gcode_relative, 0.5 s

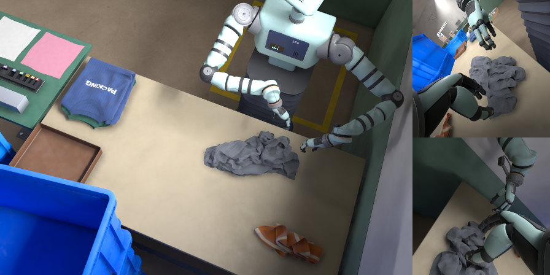R 327 104 975, 0 0 -100, 36 93 0, 52, tips 12 7 104, 17 72 105, 3 72 105. L 402 273 959, 0 0 -100, -36 93 0, 28, tips 13 -19 105, 18 -60 105, 3 -60 105. Base. Camera 1418 100 2671, -45 -15 -88, -39 92 5

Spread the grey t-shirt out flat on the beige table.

T1 G91 G1 X-3.1 Y9.4 Z-7.8 A0.0 B-0.2 C2.0 S52.4
T2 G91 G1 X-2.3 Y-5.8 Z-8.4 A-0.1 B0.1 C-2.2 S28.4
